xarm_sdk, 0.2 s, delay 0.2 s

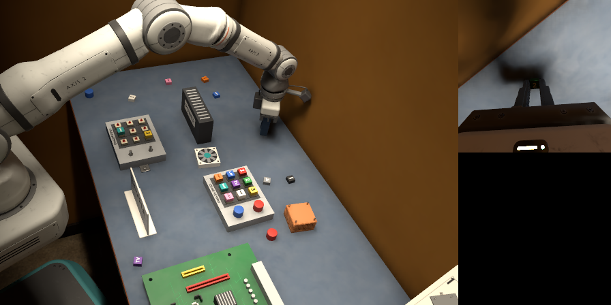R 742 -148 16, -1 0 -100, -76 -65 1, 17. Camera -57 -707 880, 54 45 -71, 73 -68 12
arm.set_servo_cartesian([742.0, -147.7, 16.2, 179.6, 0.2, -49.6])
arm.set_gripper_position(131)

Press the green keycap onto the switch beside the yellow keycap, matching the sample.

arm.set_servo_cartesian([740.5, -146.8, 36.2, 179.6, 0.2, -49.1])
arm.set_gripper_position(0)
